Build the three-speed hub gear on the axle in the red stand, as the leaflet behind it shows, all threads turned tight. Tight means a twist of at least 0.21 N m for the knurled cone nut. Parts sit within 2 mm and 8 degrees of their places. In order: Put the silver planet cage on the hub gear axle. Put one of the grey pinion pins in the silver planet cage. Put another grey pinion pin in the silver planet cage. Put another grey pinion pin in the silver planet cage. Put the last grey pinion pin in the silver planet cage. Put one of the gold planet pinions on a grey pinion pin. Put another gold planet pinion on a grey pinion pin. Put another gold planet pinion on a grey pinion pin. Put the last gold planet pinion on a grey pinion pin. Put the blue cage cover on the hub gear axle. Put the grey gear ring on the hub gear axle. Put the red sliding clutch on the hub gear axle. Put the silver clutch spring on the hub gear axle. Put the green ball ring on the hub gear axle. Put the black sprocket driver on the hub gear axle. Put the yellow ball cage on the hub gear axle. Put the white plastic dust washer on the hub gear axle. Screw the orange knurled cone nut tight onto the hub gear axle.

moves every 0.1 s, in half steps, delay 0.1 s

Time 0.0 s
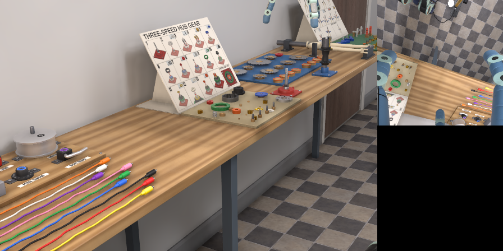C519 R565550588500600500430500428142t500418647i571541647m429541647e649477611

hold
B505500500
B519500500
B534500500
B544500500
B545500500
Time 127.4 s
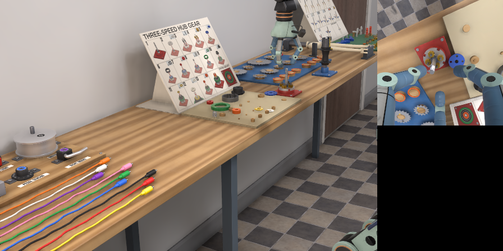C519 R578609720500600501400500503052t500466647i529517647m471517647e621493665

R472526487502560499500
R469530486502564499500
R470532488504560501500
R472534489504554501500
R477534492502544501500
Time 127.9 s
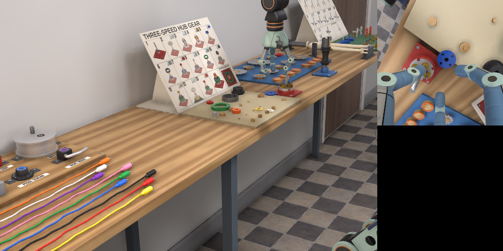C519 R570617717502600503417500556053t500466647i530517647m470517647e615498666

R484534494502530501500
R491528496500516500500
R498520499500506500500
R500510500
hold
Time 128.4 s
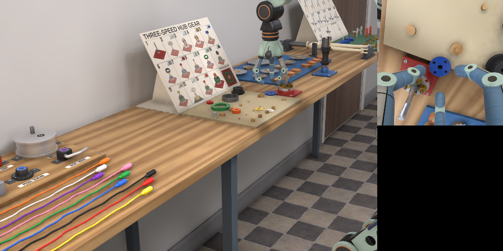C519 R568624716503600504426499568053t500466647i530517647m470517647e611502668

hold
R500516500
R500532500498500501500
R501538502
R501534502
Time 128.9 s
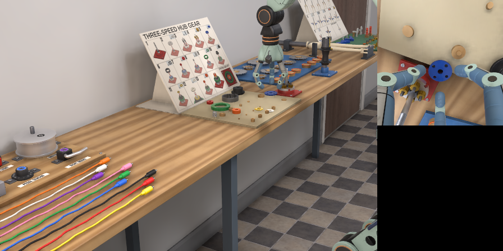C519 R568628716503600503426500568053t500466647i530517647m470517647e610504669

R501524502
R500514500
R500508500
hold
hold
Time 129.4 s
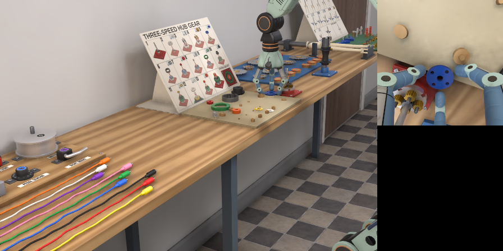C519 R568633717502600503426500568053t500466647i530517646m470517647e608507671

Rt500506500i496498500m504498500
hold
Rt500506500i496498500m504498500
Rt500506500i496498500m504498500
Rt500505500i496498500m504498500
Rt500503500i496497500m504498500
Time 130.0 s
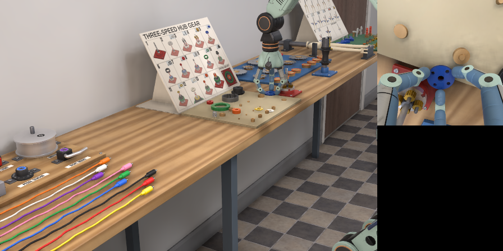C519 R568633717502600503426500568040t500474647i525515647m475515647e608507671

Ri500499500m500499500
Rt500505498i495497498m505497498
Rt500506497i493496497m507496497
Rt500507497i492495497m508496497
Ri493496497m507496497
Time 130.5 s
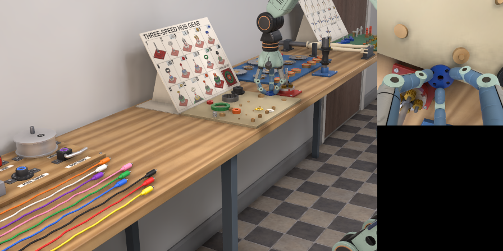C519 R568633717502600503426500568032t500479645i522513646m478512646e608507671

Rt500506498i491495497m508495497
Rt500507498i490494496m509495496
Ri489494496m510494496
Rt500509497i488493495m512494495
hold
R500500500
R500496500
R500492500
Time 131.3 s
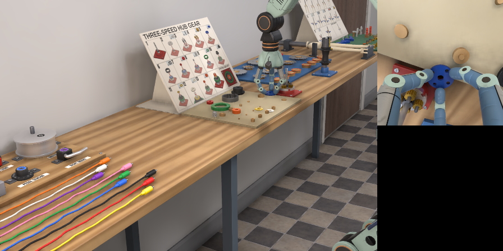C519 R568633717502600503426500568031t500479646i522513646m478512646e608507671

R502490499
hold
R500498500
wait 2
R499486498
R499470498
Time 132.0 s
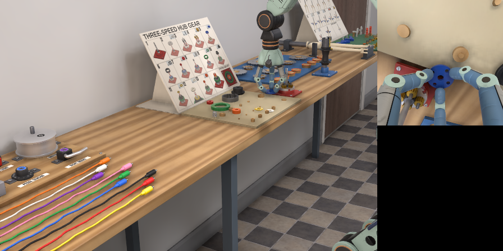C519 R568631716503600503426500568031t500479646i522513646m479512646e609505670

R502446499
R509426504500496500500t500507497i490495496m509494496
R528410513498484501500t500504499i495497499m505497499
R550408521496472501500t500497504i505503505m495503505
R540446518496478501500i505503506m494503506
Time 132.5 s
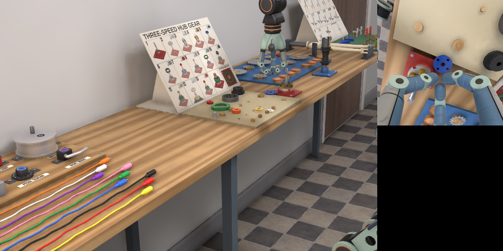C519 R571615718502600503423500564005t500489642i509505641m491505641e616497666

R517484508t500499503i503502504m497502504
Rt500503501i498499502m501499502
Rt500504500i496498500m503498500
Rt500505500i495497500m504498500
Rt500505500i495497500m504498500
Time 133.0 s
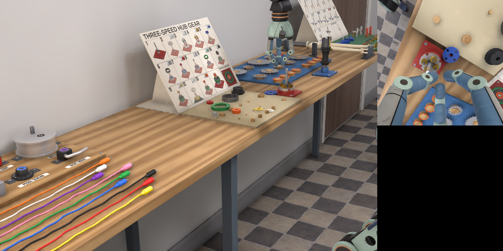C519 R576608720501600501417500556010t500488647i512507647m487507647e620493664

R500500500t500505500i495497500m504498500
Ri497498500
Rt500489505i508505504m491505504
Rt500465508i528516507m475514507
Rt500441503i546526504m457525505
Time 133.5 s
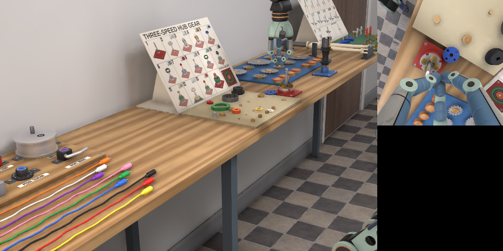C519 R576608720501600501417500556005t500491648i509506648m490506648e620493664

Rt500448497i547526498m455526499
Rt500463493i538522492m461522493
hold
Rt500491497
Rt500495498
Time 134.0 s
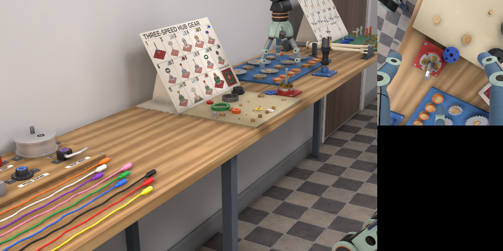C519 R576608720501600501417500556141t500422648i568539648m432539648e620493664

hold
Rt500498499
Rt500511500i491495500m509495500
Rt500513500i490494500m510495500
R498502501t500511499i491494499m509495499
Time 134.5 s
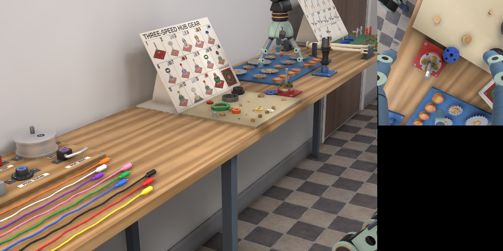C519 R576608720501600501417500556134t500425647i565538647m435537648e620493664

R498506499t500507499i491495499m508495499
R496508499500502500500t500505500i490494500m509495500
R496508499t500505500i489494500m510494500
R494510500500502500500t500506500i489494500m510494500
R494512500500504500500t500507500i489494500m510494500
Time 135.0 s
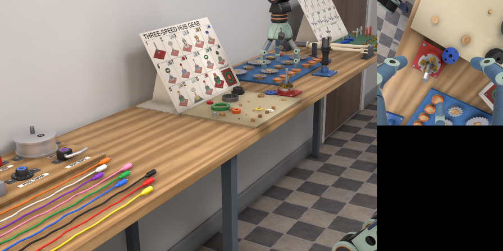C519 R575609720501600501418500557106t500436647i551529647m448530647e619494665

R491514498501504498500t500508500i489494499m510494500
R491514498501504498500t500508500i490494495m510494497
R491516498500506500500t500509500i490494490m510494492
R489520499500506500500t500509500i495497494m509495491
R489522497501506498500t500511496i496498494m504498494
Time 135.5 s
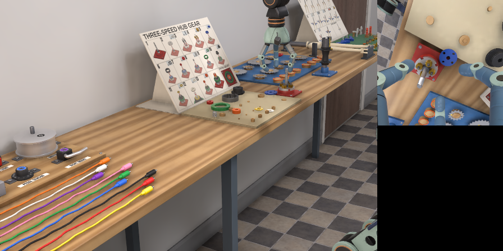C519 R573613719502600502420501560072t500448647i534520641m464520643e617497666

R487524497501506498500t500512492m503498495
R487524497500506500500t500510492i498499497m502499497
R489524499500506500500t500505494
R491522498502504499500t500503496
R491520498502504499500t500501501i498498499m503499499
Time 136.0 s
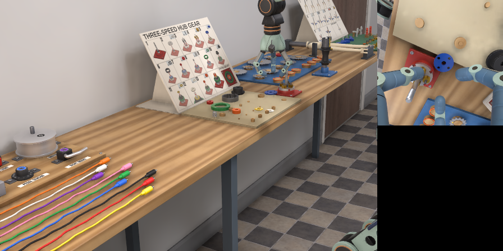C519 R570620719504600502424502565052t500465638i529517635m471517635e613501668

R493516498t500498502i501500500m500501500
R496516499500502500500t500500499i501500500m499500500
R496516499t500501497
R498514501
R500510500
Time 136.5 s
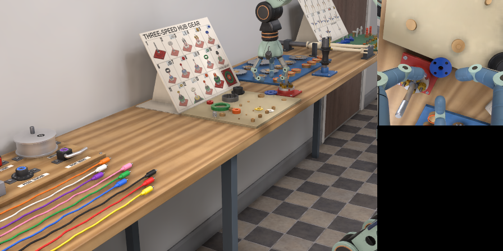C519 R568625718504600503425501566052t500465636i529517635m471517635e611503670

R500508500
R500506500
R500504500
hold
R500502500
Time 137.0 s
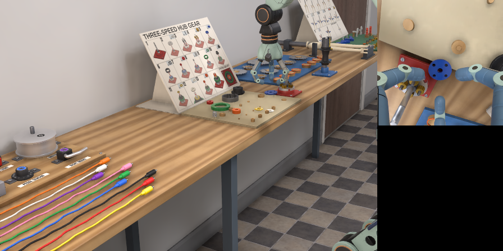C519 R568627718504600503425501566052t500466635i530517635m470517635e610504670

hold
hold
hold
R502516501
R502532501
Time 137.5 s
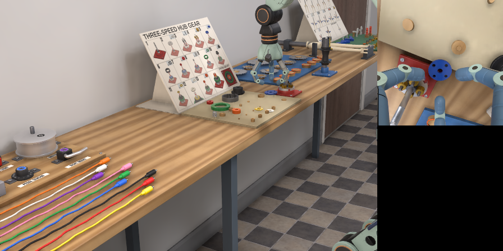C519 R568628718504600503425501566052t500466635i530517635m470517635e609505671

R502538501
R501536502
R501526502
R502516499
R502510499
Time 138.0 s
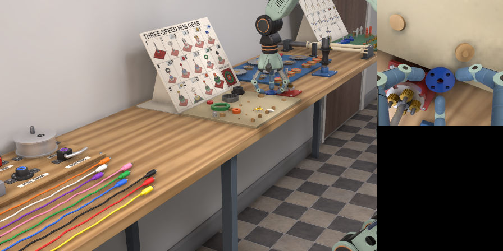C519 R568636719504600503425502566052t500466635i530517635m470517635e607510674

hold
hold
R500502500t500505498i495498499m505498498
hold
Rt500504498i495498499
R500502500i495497499m505497499
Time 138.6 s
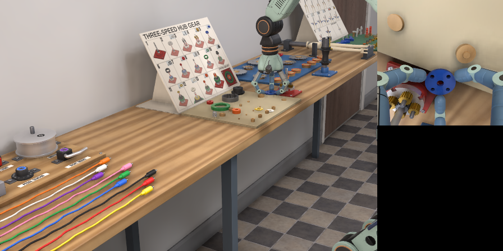C519 R568637719504600503425501566045t500470634i527515633m474515633e607510674

Ri499499499m505497499
Rt500497501i498499499m502499499
Rt500500501i495498498m504498498
Rt500502500i495497498
Rt500502499m504498498
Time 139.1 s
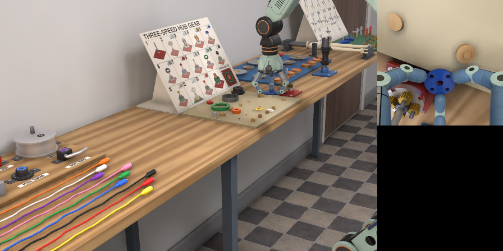C519 R568637719504600503425501566041t500469634i524514632m477514632e607510674

hold
hold
hold
R502498499
R500494500
R500490500m504498498
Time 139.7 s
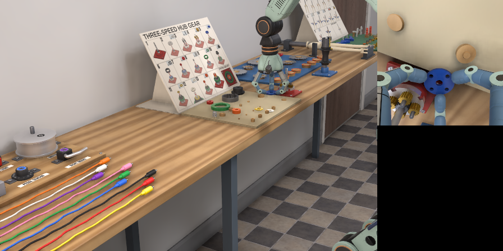C519 R569637719504600503425501566040t500469633i524513632m477513632e607510674

R500488500t500503499i496498498m504497498
hold
hold
hold
R498496501
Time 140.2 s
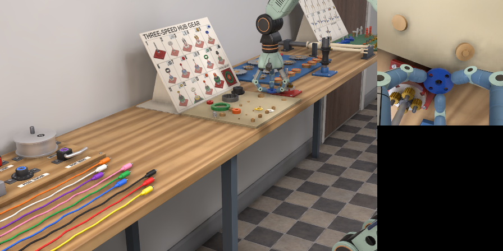C519 R569635719504600503425501566040t500469633i523513632m477513632e608509673

R500490500499496498500
R500482500499490498500
R499476498498486501500
R500466500498482501500
R500458500498478501500
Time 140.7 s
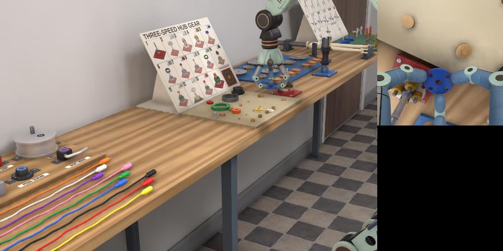C519 R568630719504600502420502560040t500469633i523513632m477513632e609507672

R500456500498476501500
R500454500498476501500
R500454500498476501500
R500456500498478501500
R500464500498482499500
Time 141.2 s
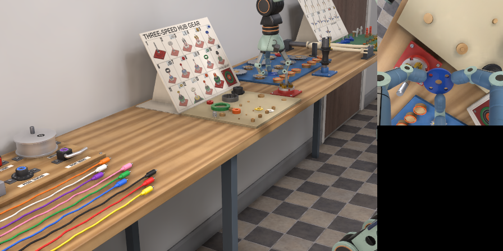C519 R568618719503600501408502540040t500469633i523513632m477513632e613501668

R500472500498484499500
R500482500500490500500
R500488500500494500500
hold
hold
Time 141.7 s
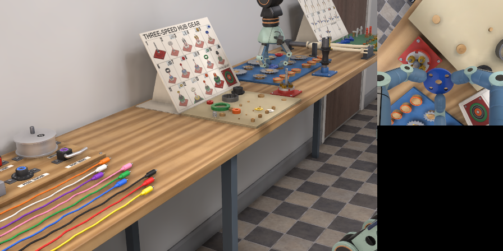C519 R568612719503600501405503530040t500469633i523513632m477513632e615498666

hold
R504500501
R511500503
R518500505
R527500509
R537500513
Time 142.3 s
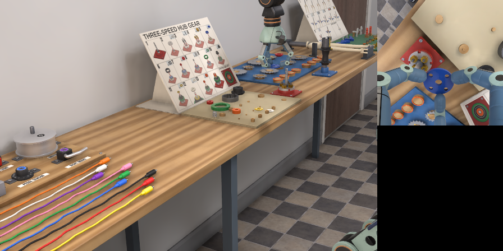C519 R571612719503600501405503530040t500469633i523513632m477513632e616497666

R543500513
R539500512
R532502510
R522500506
R513500503i497498499m503496498
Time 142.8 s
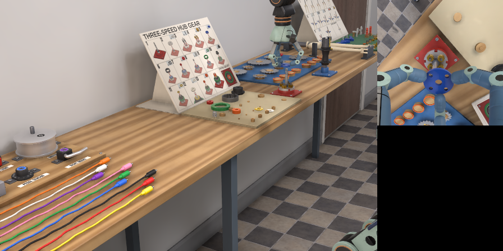C519 R581612722503600501405503530040t500469633i523513632m477513632e620495667

hold
R502500501
hold
hold
R496508499
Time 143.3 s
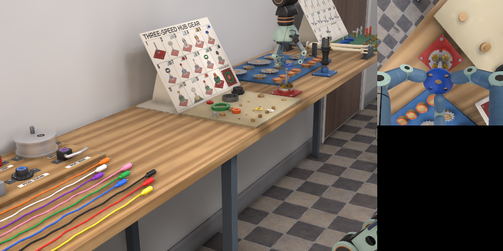C519 R582612723503600501405503530040t500469634i523513632m476513632e621495667

R494516500
R496526501
R500532500
R500544500
R500550500
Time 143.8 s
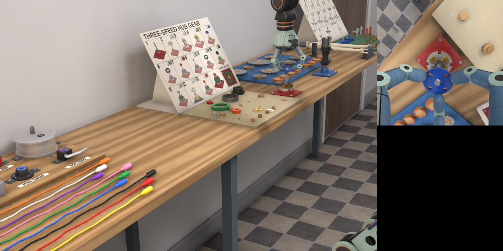C519 R582617723504600501405503530040t500468634i523513632m476512632e619497669

R502546499
R500536500
R501526502500498500500
R502518501t500504498i498498499m504498499
R502514499500498500500
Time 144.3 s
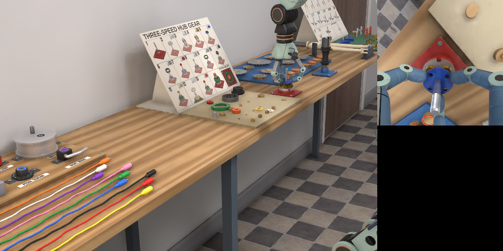C519 R582628723504600500405503529040t500469633i523513632m476512632e616502673

hold
hold
hold
R498502501
R498500501
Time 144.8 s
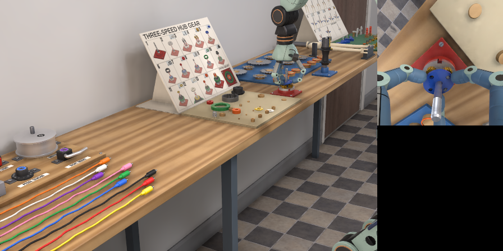C519 R582629723504600500404503529040t500469632i524513632m476512632e616503674

hold
hold
R498500501500496500500
R498500501500490500500
R498502501500488500500
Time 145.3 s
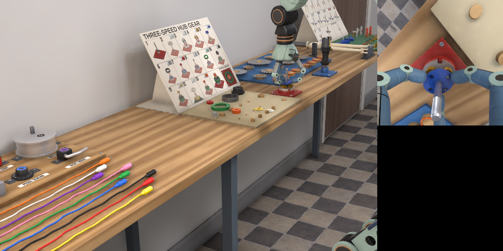C519 R582629723504600500403504525040t500469632i524513632m477512632e616503674

R500502500500486500500
R500502500500486500500
R498502501500486500500
R498502499500488500500
R500502500500490500500t500503500m504499498
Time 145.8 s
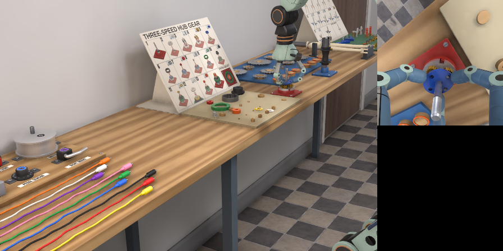C519 R582629723504600501401504514040t500469632i524513632m477512632e616503674

R500502500
hold
hold
hold
R500500500
R500498500500496500500
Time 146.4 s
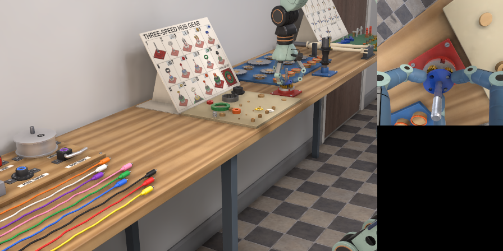C519 R582629723504600501401504511040t500469633i524513632m477512632e616503674

R498498499500494500500
hold
R500500500
hold
hold
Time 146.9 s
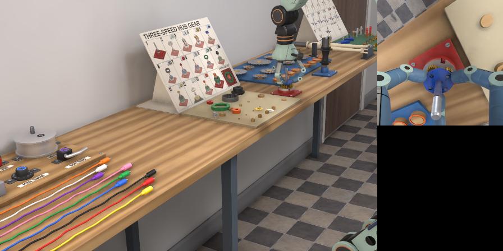C519 R582629723504600501400504508040t500469633i524513633m477513632e616503673

R500500500501502504500
R500500500502504506500
R500502500500506508500
R500502500501510510500
R502502499501512510500
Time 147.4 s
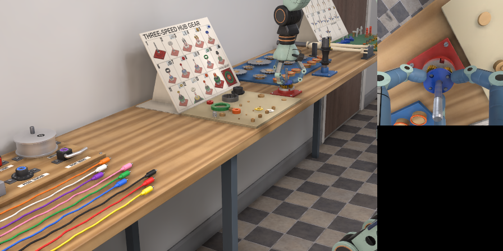C519 R582629723499600502401499512040t500469633i524512633m477513632e617502673

R502502499501510512500
R500502500499508511500
R500502500498508509500
R501502502500504506500
R500502500501502504500
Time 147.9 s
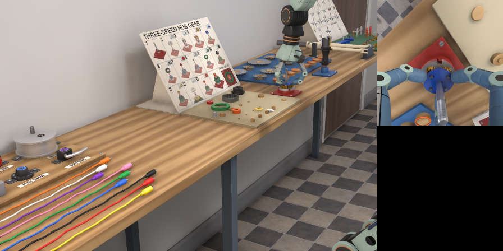C519 R582629723489599502403489521040t500469633i524513633m477513632e620500673

R500502500501500502500i496498497
hold
hold
Rt500502500i497498499m503498499
R500500500t500501500i499499500m501499500
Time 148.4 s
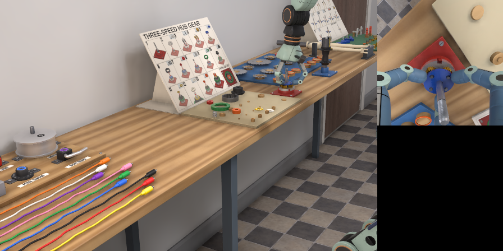C519 R582629723488599503403488521040t500470633i524513632m477513632e620500673

Rt500499501i501500500m499501500
Rt500497504i503502500m497502500
Rt500496505i504502500m496502499
Rm497502500
Rt500500499i504502503m496502503
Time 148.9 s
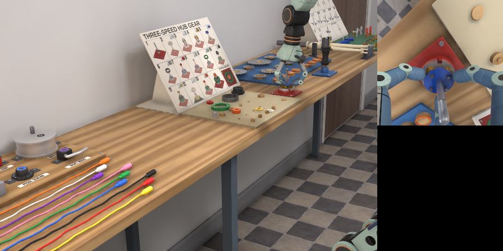C519 R582629723488599503403488521048t500466637i527515633m474515632e620500673

Ri502502503
hold
Rt500500499m499501501
hold
Rt500499500
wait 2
R502490499
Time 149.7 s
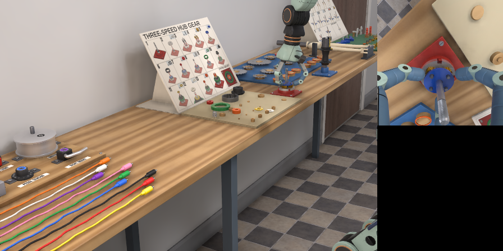C519 R582629723488599503403488521052t500466635i530517635m471517636e620500673

R504474499
R506454498
R508434498
R510426497
R510430497
